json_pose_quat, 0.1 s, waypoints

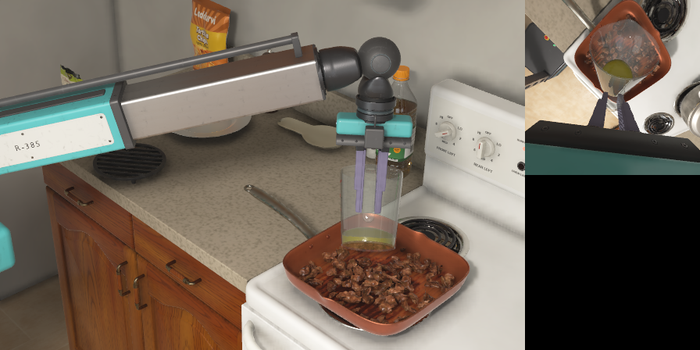R 629 -570 229, -12 -10 -99, 67 -74 -1, 22. Camera -393 -1410 1060, 58 64 -51, 74 -67 0
{"arm": {"position": [0.629, -0.570, 0.229], "rotation": [0.026, 0.930, 0.359, -0.075], "gripper": 0.022}}

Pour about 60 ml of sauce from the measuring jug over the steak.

{"arm": {"position": [0.607, -0.626, 0.237], "rotation": [0.052, 0.914, 0.380, -0.130], "gripper": 0.000}}
